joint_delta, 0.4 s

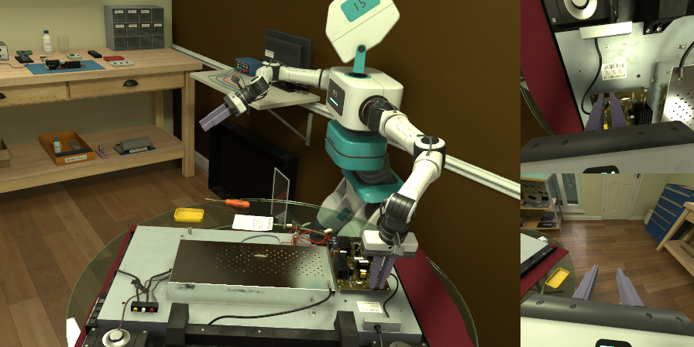R joints 92 25 -89 102 -140 73 76, 638 -37 268, 81 12 -58, 14 -99 -1, 44. L joints 88 97 -99 49 -76 90 34, 209 741 102, -1 -18 -98, 99 -11 1, 13. Torso joints 295. Base. Camera 719 1734 888, -16 -90 -42, -99 14 6

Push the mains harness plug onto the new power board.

R499500500500499500501500 L502502512502490510503488 B500500500
